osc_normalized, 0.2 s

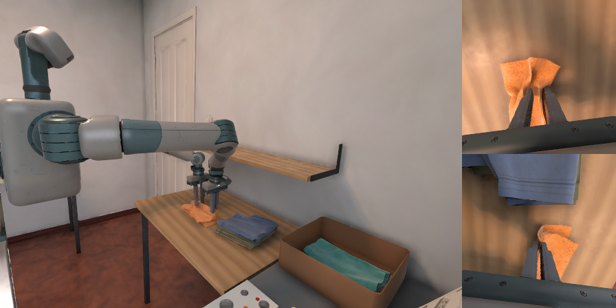R 696 -131 57, 7 12 -99, -99 13 -6, 7. L 722 12 42, 0 -8 -100, 99 -14 1, 26. Base. Camera -67 -921 564, 73 66 -19, 67 -74 4

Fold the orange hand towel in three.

[0.000, 0.000, 0.000, 0.000, 0.000, 0.000, 0.91, 0.006, 0.001, -0.042, -0.010, 0.011, -0.002, 0.59, 0.000, 0.000, 0.000]
